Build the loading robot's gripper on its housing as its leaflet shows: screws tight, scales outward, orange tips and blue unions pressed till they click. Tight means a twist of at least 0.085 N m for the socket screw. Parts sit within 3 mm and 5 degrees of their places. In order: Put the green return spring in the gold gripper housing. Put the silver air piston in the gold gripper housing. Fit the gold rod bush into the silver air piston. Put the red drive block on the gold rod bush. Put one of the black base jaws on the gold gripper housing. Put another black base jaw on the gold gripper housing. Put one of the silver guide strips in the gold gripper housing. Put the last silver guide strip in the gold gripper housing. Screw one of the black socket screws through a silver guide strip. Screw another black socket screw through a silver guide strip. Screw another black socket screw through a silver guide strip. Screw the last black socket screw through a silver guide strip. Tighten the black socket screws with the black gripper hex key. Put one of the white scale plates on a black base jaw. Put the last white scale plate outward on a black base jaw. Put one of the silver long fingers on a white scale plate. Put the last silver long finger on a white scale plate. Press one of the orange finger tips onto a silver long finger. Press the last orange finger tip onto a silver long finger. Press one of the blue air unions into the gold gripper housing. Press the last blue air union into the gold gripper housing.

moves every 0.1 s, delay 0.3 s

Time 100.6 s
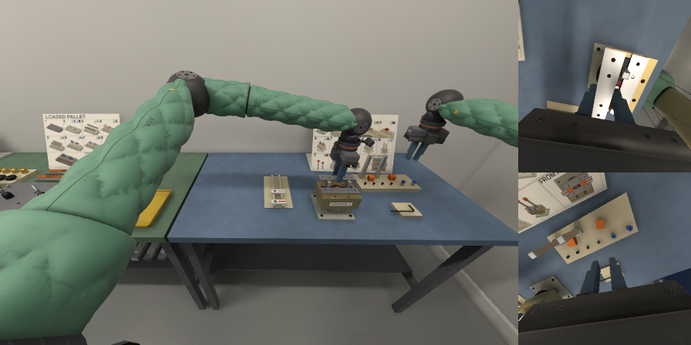C535 R658593404500600500597500476018e678545278 L576602384499600500498500400030e451524377

hold
hold
hold
hold
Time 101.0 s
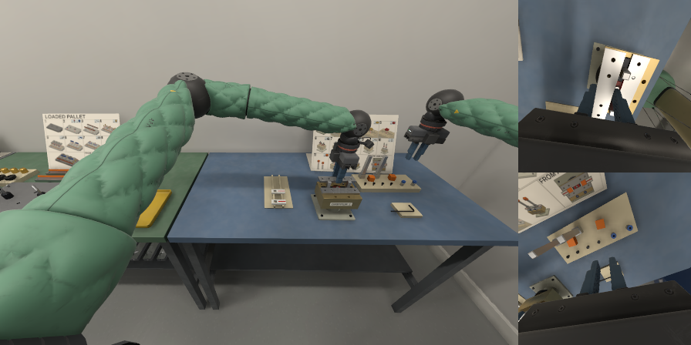C535 R658593403500600500597500476018e679545278 L576603384500600500498500400030e451524377

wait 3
L499500498500500499500
L499503497
L498504497
L498503498
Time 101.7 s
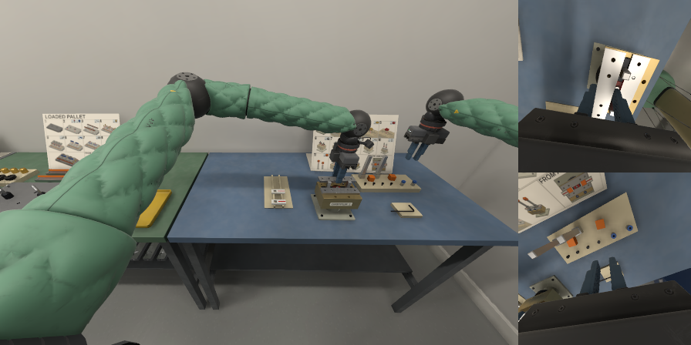C535 R658593403500600500597500476018e679545278 L576603384500600500498500400030e451524377

L499502499
L499503499
hold
hold
